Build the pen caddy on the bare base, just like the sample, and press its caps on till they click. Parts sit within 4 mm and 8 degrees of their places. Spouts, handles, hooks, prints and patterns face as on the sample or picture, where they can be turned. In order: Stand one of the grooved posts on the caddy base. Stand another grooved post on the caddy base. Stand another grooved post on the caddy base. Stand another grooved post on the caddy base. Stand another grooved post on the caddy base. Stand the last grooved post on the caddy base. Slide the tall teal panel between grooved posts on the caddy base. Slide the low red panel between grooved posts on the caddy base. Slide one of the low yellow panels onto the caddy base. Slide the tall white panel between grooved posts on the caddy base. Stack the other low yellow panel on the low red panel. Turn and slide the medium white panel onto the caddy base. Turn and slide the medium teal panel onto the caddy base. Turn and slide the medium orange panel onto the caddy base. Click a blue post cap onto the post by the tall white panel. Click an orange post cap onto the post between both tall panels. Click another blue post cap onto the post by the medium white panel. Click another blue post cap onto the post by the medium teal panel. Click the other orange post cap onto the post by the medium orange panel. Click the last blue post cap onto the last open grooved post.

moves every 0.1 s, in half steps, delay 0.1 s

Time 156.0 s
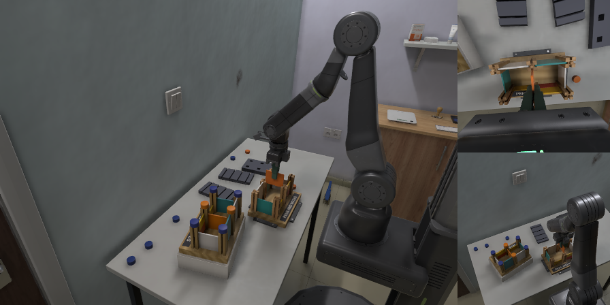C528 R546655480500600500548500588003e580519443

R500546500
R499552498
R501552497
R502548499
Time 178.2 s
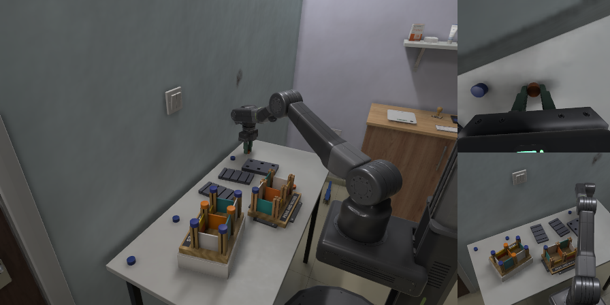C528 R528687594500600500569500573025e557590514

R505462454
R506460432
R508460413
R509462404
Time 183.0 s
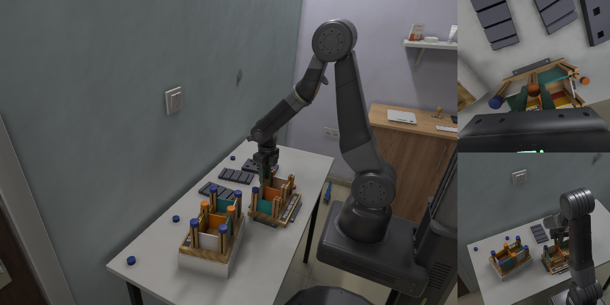C528 R537660485500600500569500573025e570524448

hold
hold
R502516499
R502508499
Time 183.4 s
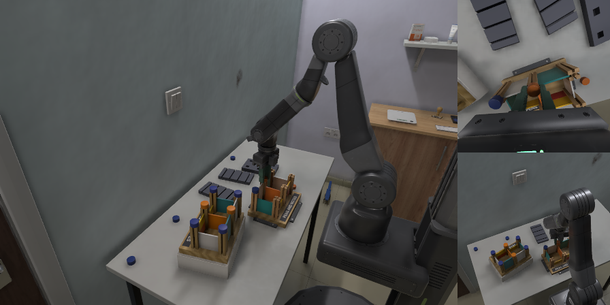C528 R537660485500600500569500573025e570524448

R502506499
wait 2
R500502500500500500516
R500500500
hold
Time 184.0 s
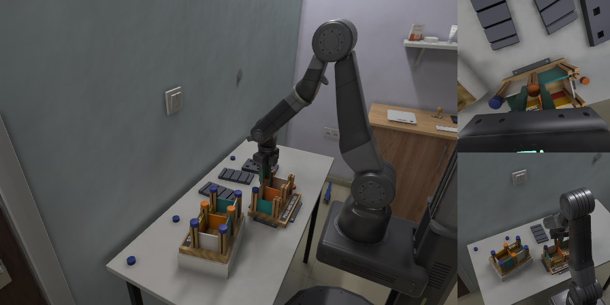C528 R537660485500600500569500573027e570524448

hold
hold
R502496499
R502486499
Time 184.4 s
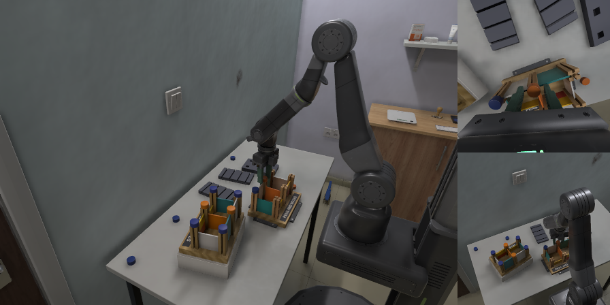C528 R537660486500600500569500573041e570524448

R501476502
R496468514
R490468531
R480482558
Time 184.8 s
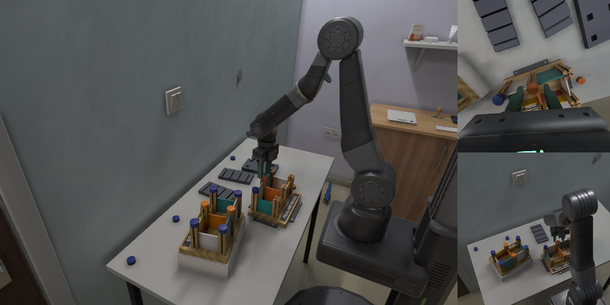C528 R535654489500600500569500573041e574522447

R473498581
R469510593
R469516595
R469520595
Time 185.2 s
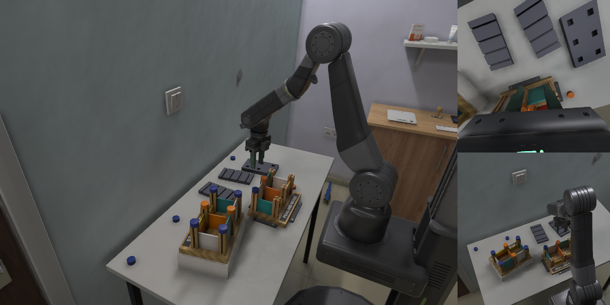C528 R530655506500600500569500573041e569526455

R469522595
R469522595
R469522595
R469522593
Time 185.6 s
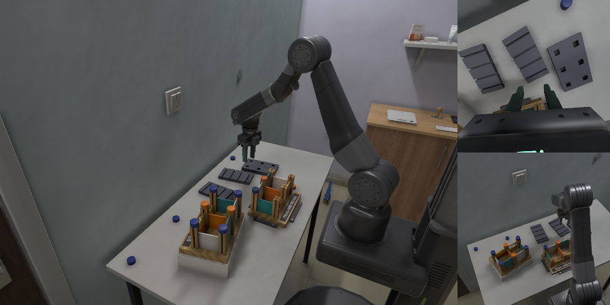C528 R522660530500600500569500573041e559539473

R469522593
R469522595
R468522596
R467524594
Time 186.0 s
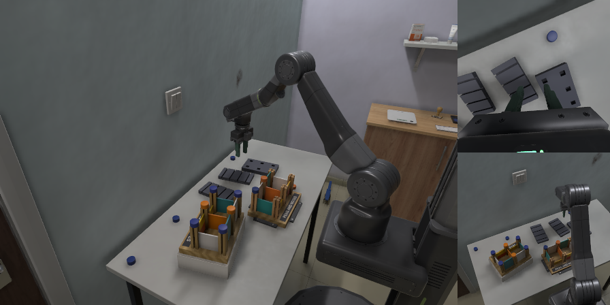C528 R516665549500600500569500573041e555549483

R470526591
R473528586
R474528577
R480528558
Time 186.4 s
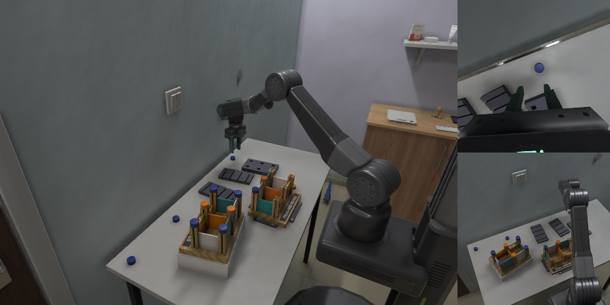C528 R508672571500600499569500573041e548572499

R487526536
R495520517
R499514503
R499506498
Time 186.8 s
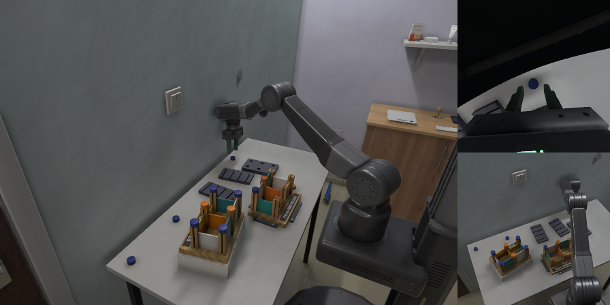C528 R506677576500600500569500573041e547580502

R499502498
hold
R501498497
hold
hold
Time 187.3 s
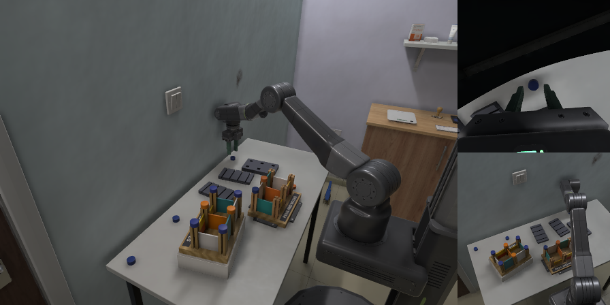C528 R506678576500600500569500573041e547580502

hold
hold
hold
R501496496
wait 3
R502508495
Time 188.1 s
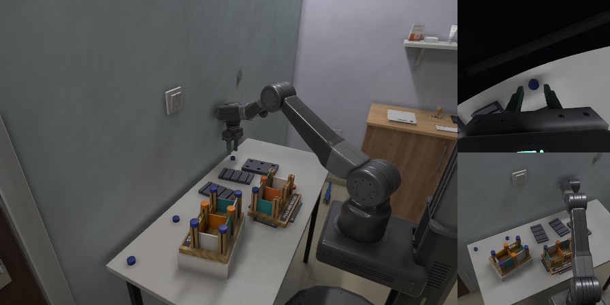C528 R506677576500600500569500573041e547579502

R506520492
R504530492
R502534495
R501530497
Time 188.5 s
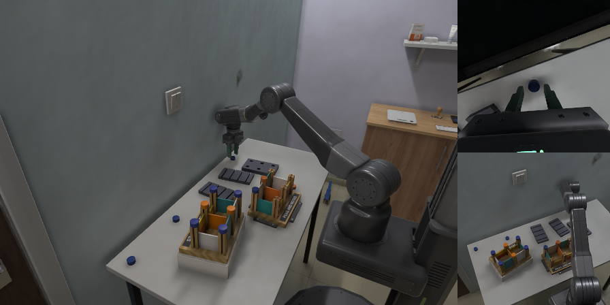C528 R507684575500600500569500573041e546582503

R501520497
R499508498
hold
hold
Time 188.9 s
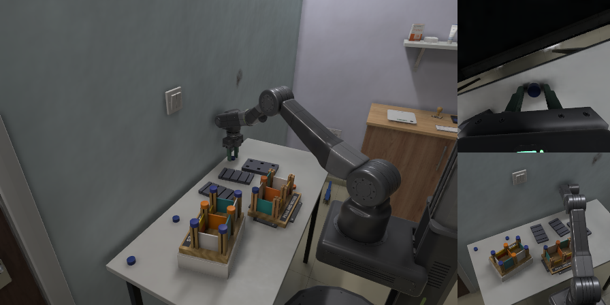C528 R507687575500600500569500573041e545584503

R501498497
R501498497500500500460
hold
hold
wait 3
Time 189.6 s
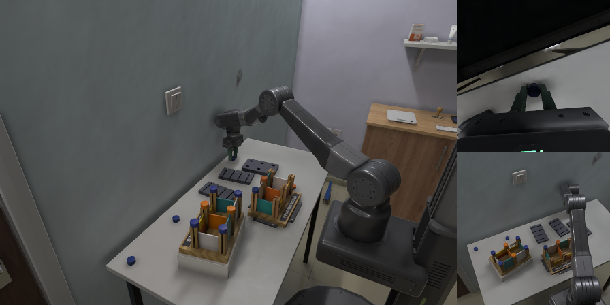C528 R507687575500600500569500573026e545584503

R501496497
R502488495
R505476490
R514464474
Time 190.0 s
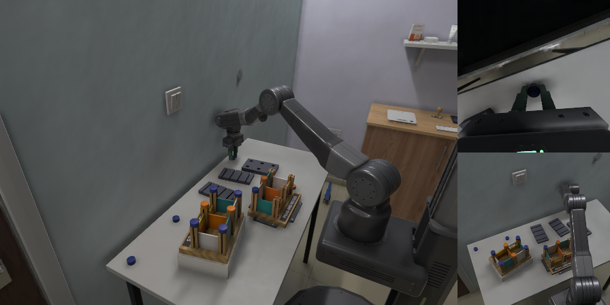C528 R507685575500600500569500573025e546583503

R526458453
R537454434
R543454422
R546454419
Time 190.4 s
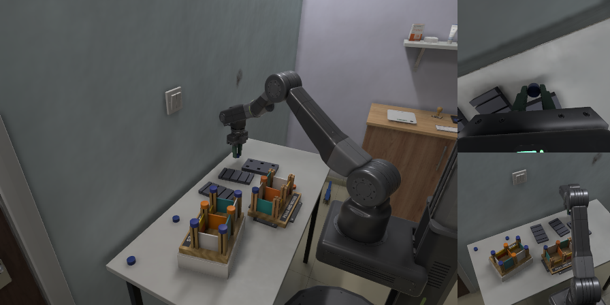C528 R514675562500600500569500573025e551563494

R548458418
R547460416
R547460416
R547460416
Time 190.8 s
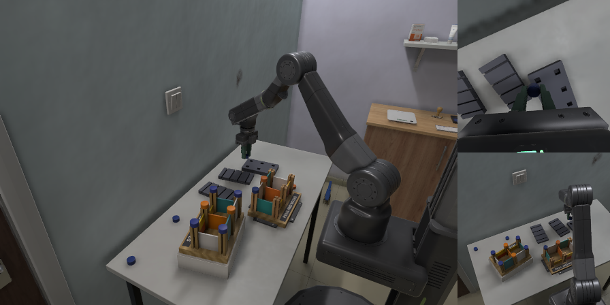C528 R523668546500600500569500573025e556550486

R547460416
R547460416
R548460418
R548462418
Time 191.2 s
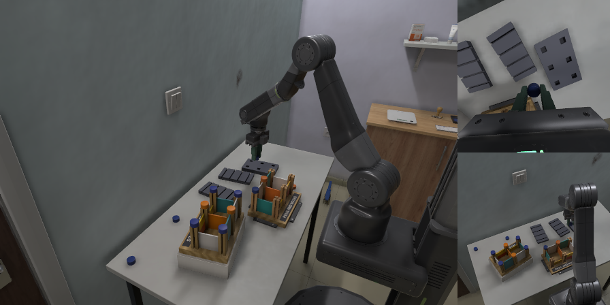C528 R535658525500600500569500573025e567533469

R546466419
R543472424
R538480432
R527494450
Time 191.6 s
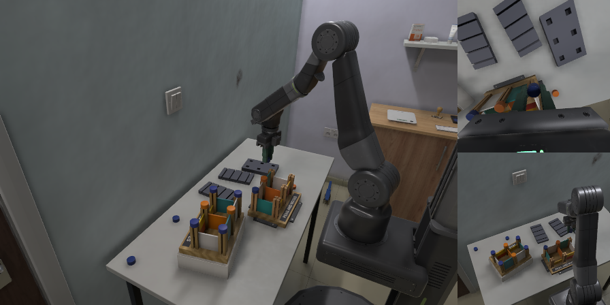C528 R544652509500600500569500573025e577524457

R519508468
R509516484
R502516495
R500510500
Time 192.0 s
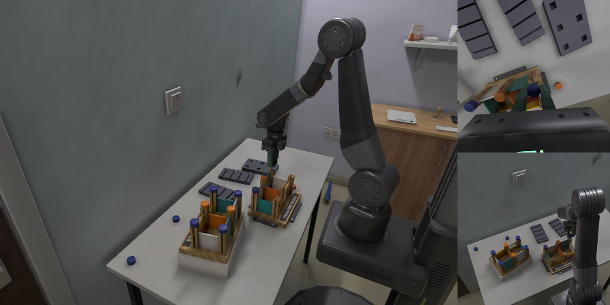C528 R547654505500600500569500573025e577523455

hold
hold
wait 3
R500500500
hold
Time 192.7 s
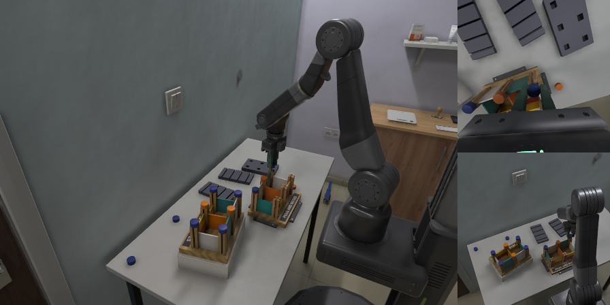C528 R547655505500600500569500573025e576524456

hold
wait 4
R501506497
R503514497
R501518497
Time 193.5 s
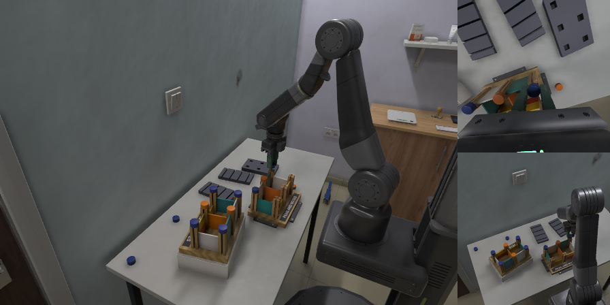C528 R547657505500600500569500573025e575524457

R500516500
R502514499
R501514497
R501514497
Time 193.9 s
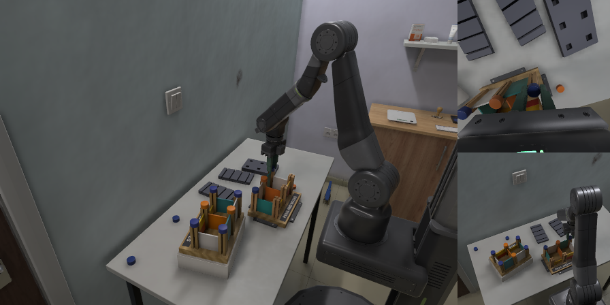C528 R547660505500600500569500573025e574525459

R501518497
R501522497
R501526497
R501528497
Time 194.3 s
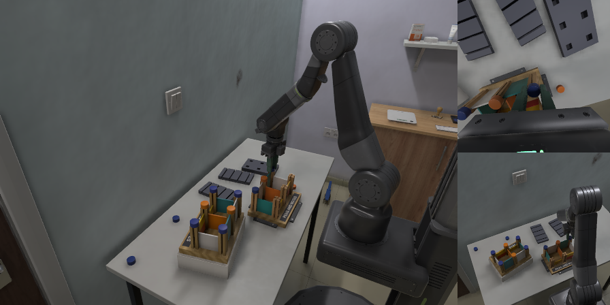C528 R547660505500600500569500573025e573526459

R502526499
R502516499
R501508497
R501506497
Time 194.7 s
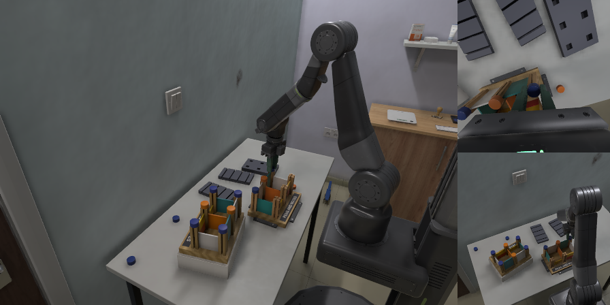C528 R547660505500600500569500573025e574526459

hold
hold
R501502497500500500516
R501500497
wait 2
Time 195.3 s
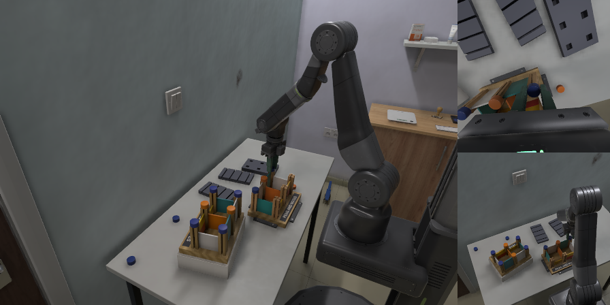C528 R547660505500600500569500573041e574525459

hold
R502496499
R502484499
R499470498
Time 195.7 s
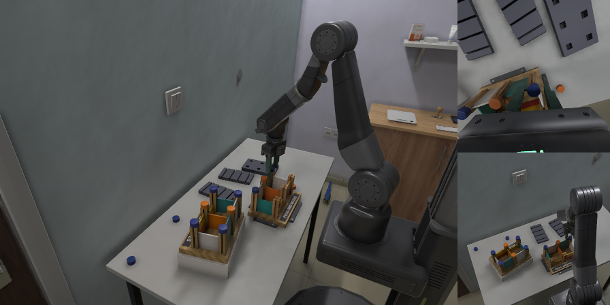C528 R547659505500600500569500573041e574525458

R494448494
R485428486
R467424471
R446434455
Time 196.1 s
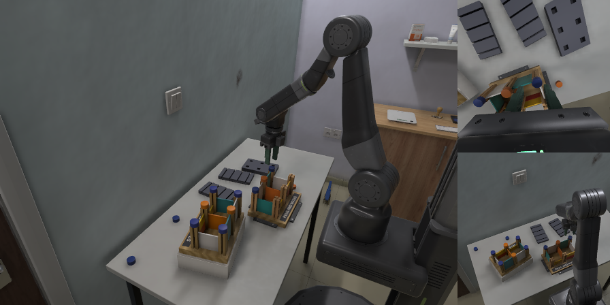C528 R543645502500600500569500573041e581520449

R430454444
R423472436
R418486435
R418496433
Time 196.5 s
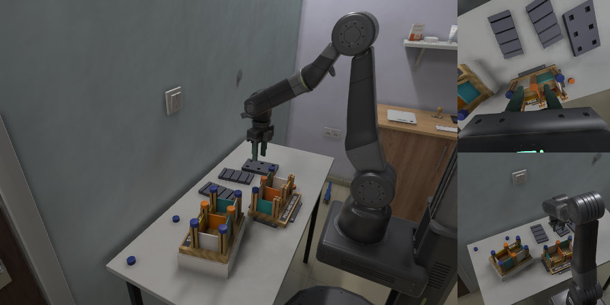C528 R528638490500600501569499573041e581519443

R416500434
R416500434
R418502433
R418502433
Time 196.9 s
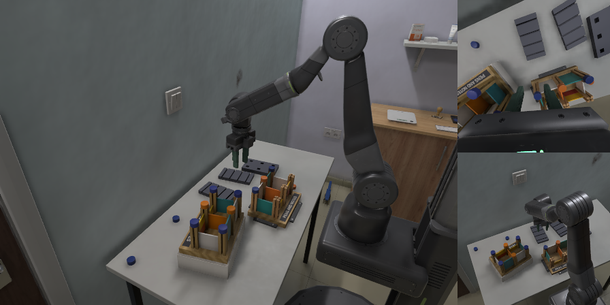C528 R507638474500600501569499573041e570522437

R418500433
R418500433
R418500433
R418500433
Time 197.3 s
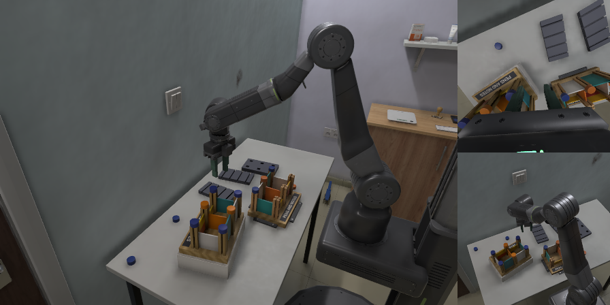C528 R488638459500600501569499573041e560526432

R420500433
R420500433
R418500435
R418500435
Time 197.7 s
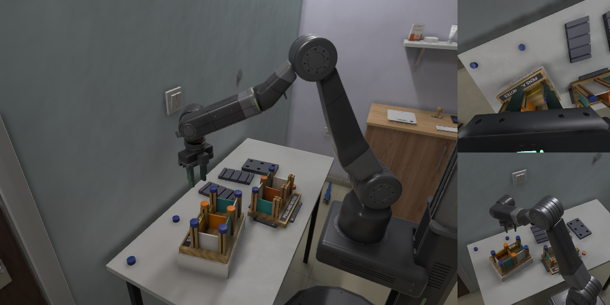C528 R470638444501600500569499573041e548533426

R418500435
R420498435
R420500435
R418502435
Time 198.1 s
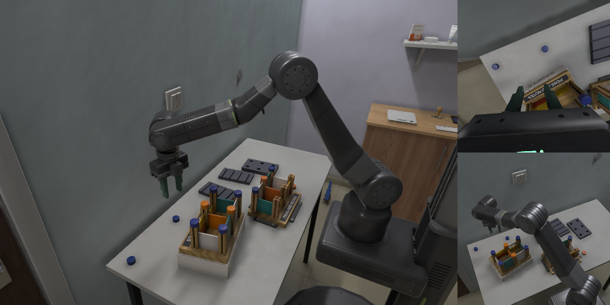C528 R454638431500600500569499573041e539540421

R418508435
R421518438
R429538442
R438558449
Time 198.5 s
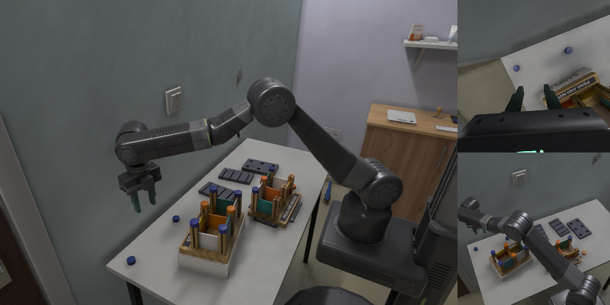C528 R433643416501600500569499573041e523560412

R452578459
R465590472
R477594483
R488590489
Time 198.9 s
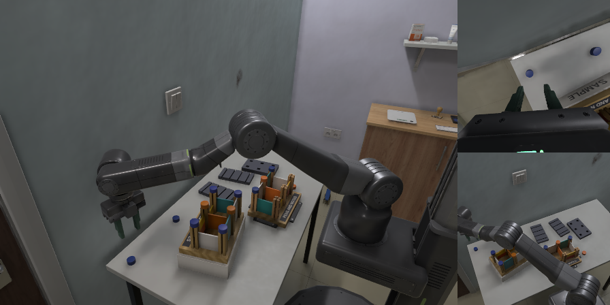C528 R425663409501600500569499573041e513577408

R494574496
R499554498
R502536499
R503522501
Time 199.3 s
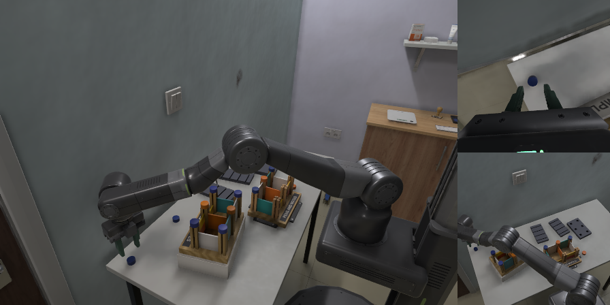C528 R423676408500600500569500573041e511584407

R503510501
R503502501
hold
hold
hold
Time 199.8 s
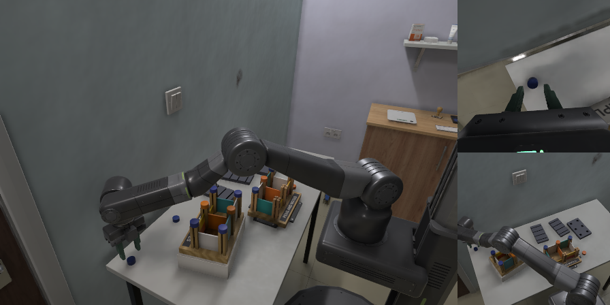C528 R424678408500600500569500573041e510585407

hold
R503496501
R503496503
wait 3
R502508499
R499520498
